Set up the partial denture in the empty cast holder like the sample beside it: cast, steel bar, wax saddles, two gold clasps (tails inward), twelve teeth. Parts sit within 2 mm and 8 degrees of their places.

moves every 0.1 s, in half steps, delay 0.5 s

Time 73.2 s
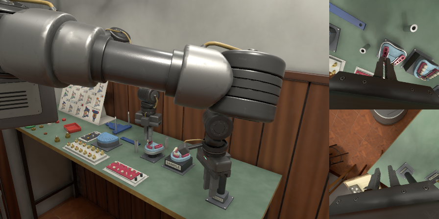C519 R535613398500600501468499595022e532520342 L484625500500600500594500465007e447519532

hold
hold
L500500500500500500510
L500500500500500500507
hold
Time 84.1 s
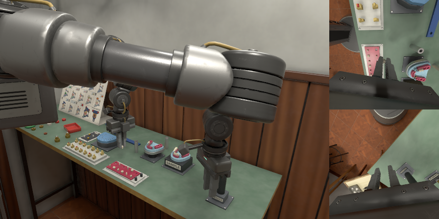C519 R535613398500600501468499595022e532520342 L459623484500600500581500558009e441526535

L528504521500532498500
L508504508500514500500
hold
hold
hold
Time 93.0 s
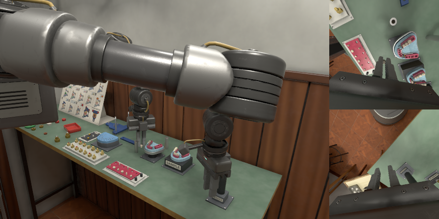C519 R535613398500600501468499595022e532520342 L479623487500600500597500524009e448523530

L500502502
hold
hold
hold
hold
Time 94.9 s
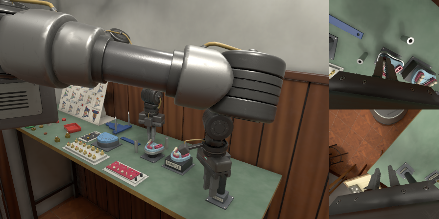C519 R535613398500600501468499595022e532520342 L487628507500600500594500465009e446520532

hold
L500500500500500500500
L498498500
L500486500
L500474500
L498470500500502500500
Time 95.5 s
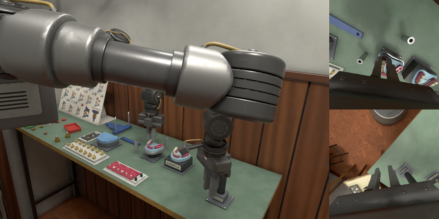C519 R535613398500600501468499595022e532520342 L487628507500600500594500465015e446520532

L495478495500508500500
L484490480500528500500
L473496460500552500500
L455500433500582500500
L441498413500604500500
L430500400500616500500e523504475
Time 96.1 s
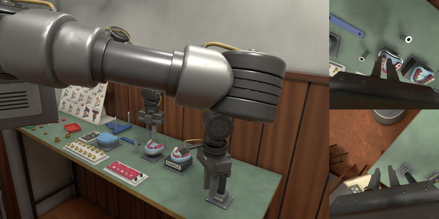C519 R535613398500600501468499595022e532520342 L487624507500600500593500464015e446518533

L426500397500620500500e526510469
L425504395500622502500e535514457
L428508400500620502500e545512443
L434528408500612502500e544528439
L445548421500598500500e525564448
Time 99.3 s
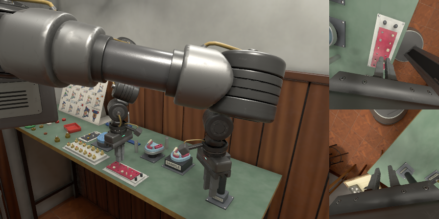C519 R535613398500600501468499595022e532520342 L459628466500600500448500414007e456527518

L577500562500420498500
L550502541500448498500
L526504521500472498500
L508504508
L500502500502498500500
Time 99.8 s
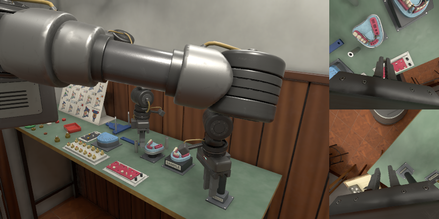C519 R535613398500600501468499595022e532520342 L481622485499600500527500404007e452521526

hold
hold
L500500500
hold
hold
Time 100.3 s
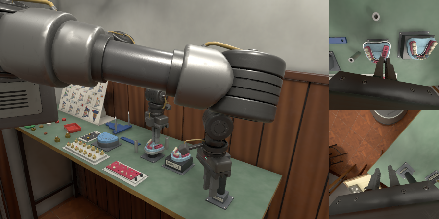C519 R535613398500600501468499595022e532520342 L493623494500600500564500423007e451522526

hold
L502510500500502500500
L501520502
L501524502
L500518502
L500512500
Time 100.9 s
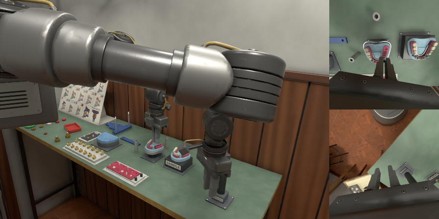C519 R535613398500600501468499595022e532520342 L493623494500600500564500423007e452522525

L498510500
L500508500
hold
hold
L500502500
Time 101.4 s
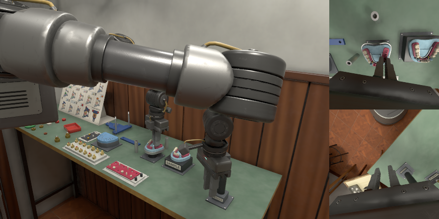C519 R535613398500600501468499595022e532520342 L493627494500600500563501422007e452525524

L500496500
L500484500
L500474500
L498476500
hold
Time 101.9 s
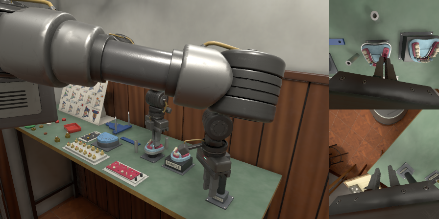C519 R535613398500600501468499595022e532520342 L493627494500600501563501422007e452525524

hold
hold
hold
hold
hold
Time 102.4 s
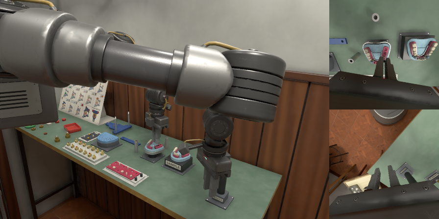C519 R535613398500600501468499595022e532520342 L493623494500600501563500422007e452523525

L500510500
L500520502
L500522502
L500518502
L500512502
L500510500
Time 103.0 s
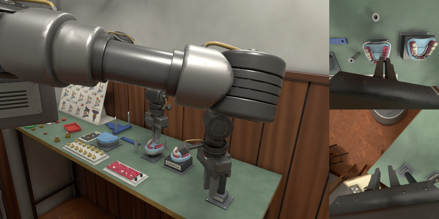C519 R535613398500600501468499595022e532520342 L493623494500600500563501422007e452523525

hold
hold
hold
L500500500500500500510
L500500500500500500506
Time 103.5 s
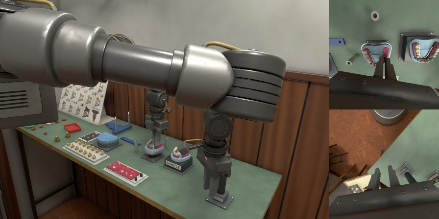C519 R535613398500600501468499595022e532520342 L493627494500600500563501422007e452525524

hold
hold
L500498500
L500486500
L500474500500500500503
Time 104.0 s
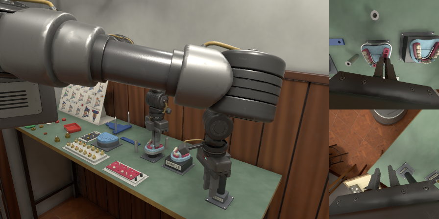C519 R535613398500600501468499595022e532520342 L493628494500600500563501422011e452526524

L499472498500502500500
L494480492500508500500
L483490469498526500500
L471496443498550500500
L454500410500580500500e526486471
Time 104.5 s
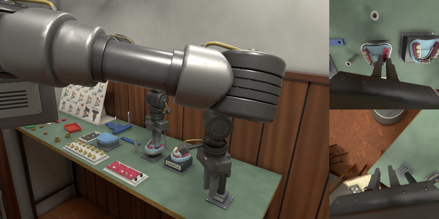C519 R535613398500600501468499595022e532520342 L493627494500600500563501422013e452525524

L443500389500600500500
L436504375500612500500
L435510377500612500500
L439528386500604500500
L449548405500588502500
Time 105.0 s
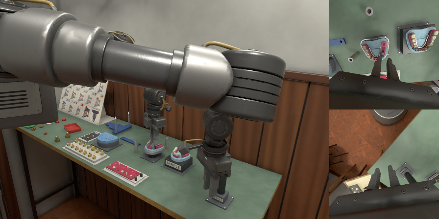C519 R535613398500600501468499595022e532520342 L491623489500600500550500413016e452522525

L466568436500560502500
L480576462500534500500
L493564486
L497544495
L500520502
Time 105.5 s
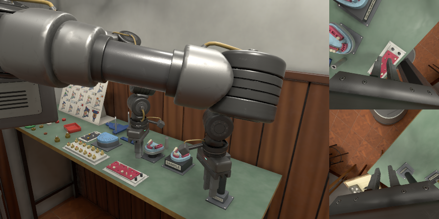C519 R535613398500600501468499595022e532520342 L476625462500600500467501406016e461522511

hold
L502500500500500500500
L500500500
hold
hold
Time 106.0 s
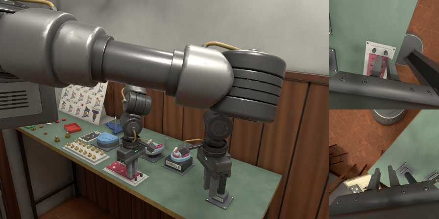C519 R536613398500600501468499595022e532520342 L471640453500600501441500419016e463534501

hold
L500500500500500500485
hold
hold
hold
hold
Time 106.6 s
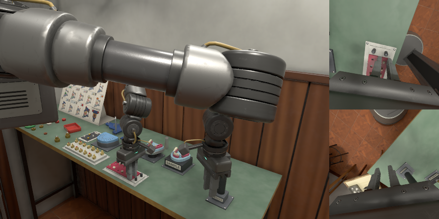C519 R535613398500600501468499595022e532520342 L471641453500600500441500419016e463535501

hold
L500490500
L500474500
L503448505500496500500e507460514
L509422515500486500500e508434525
L520416538500468500500
L537432569500442500500
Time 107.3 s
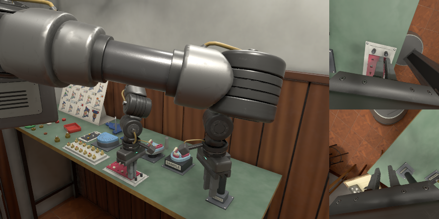C519 R535613398500600501468499595022e532520342 L471641453500600500441500419006e463535501

L550460599500416502500
L564482619500396500500
L568494626500388500500
L568500626500388500500
L559500611500402500500
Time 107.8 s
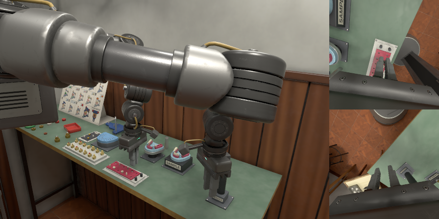C519 R535613398500600501468499595022e532520342 L474626457500600500453501412006e464524506

L548500590502420499500
L533502560502446499500
L517504531500472498500
L506504510
hold
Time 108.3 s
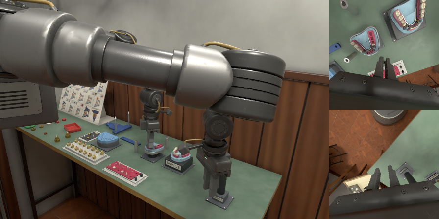C519 R535613398500600501468499595022e532520342 L489622485499600499535500406006e455521522

hold
L500500500
L500500500
hold
hold
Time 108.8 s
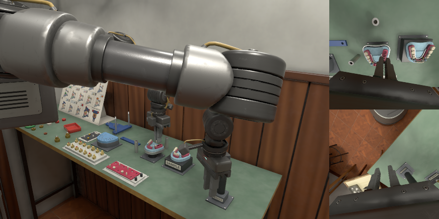C519 R535613398500600501468499595022e532520342 L495623496500600500564500423006e452523525

hold
L500510500
L500520500
L500524500
L502518500500498500500
L500512500e506502493
L500508500
L500504500
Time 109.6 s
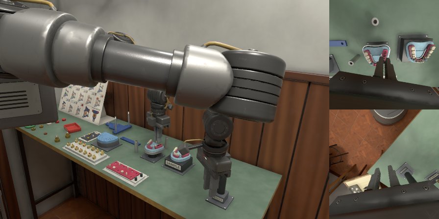C519 R535613398500600501468499595022e532520342 L495624496500600500563500423006e452523525

hold
hold
L500500500500500500510
L500500500500500500507
hold
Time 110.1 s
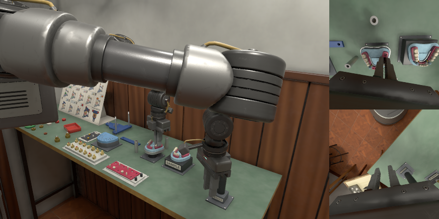C519 R535613398500600501468499595022e532520342 L495628496500600500564500423006e452525524

hold
L500498500
L500488500
L500476500500500500505
L498472500
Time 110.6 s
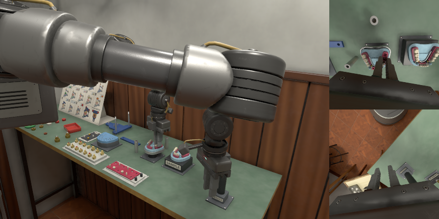C519 R535613398500600501468499595022e532520342 L495628496500600500564500423015e452525524

L494476499500504500500
L481486487500518500500
L461494474500534500500
L431500454500558500500
L410500441500576500500
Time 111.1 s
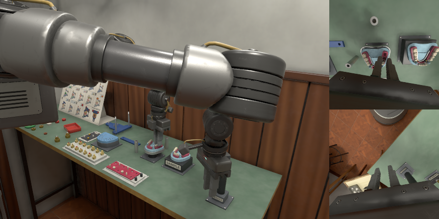C519 R535613398500600501468499595022e532520342 L495626496500600500564500423013e452524524

L395500431500590502500
L390500428500598502500
L390506428500600500500e513506482
L392516430500596500500e519514474
L402534437500584502500
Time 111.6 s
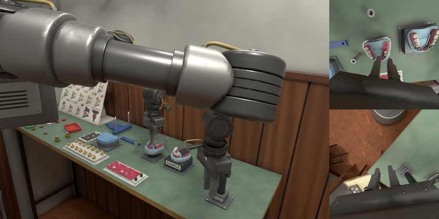C519 R536613398500600501468499595022e531520342 L489623491500600500547500412018e451521527

L422552448500566502500
L448568467500542502500
L473572485500522500500
L491558496
L496538499
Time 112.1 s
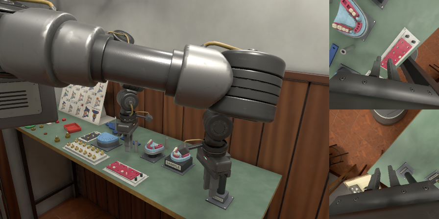C519 R535613398500600501468499595022e531520342 L463624475501600500471501404018e452522525

L500518500
hold
hold
hold
hold
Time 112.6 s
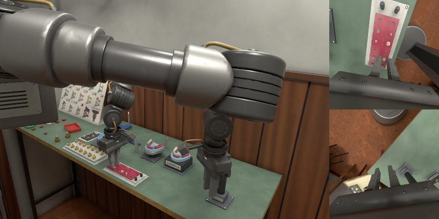C519 R535613398500600501468499595022e532520342 L451638468500600500441500419018e452535520

hold
hold
L500500498500500500482
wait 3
L500492502
L500478500
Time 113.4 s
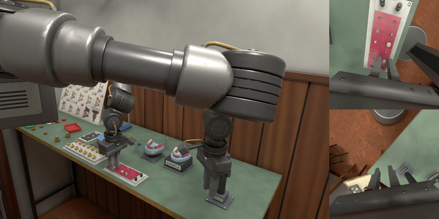C519 R535613398500600501468499595022e532520342 L451641468500600500441500419018e451537519

L503454503500498500500
L509430506500492500500
L526420519500478500500
L550428533500460500500
L576450550500438502500e493440527
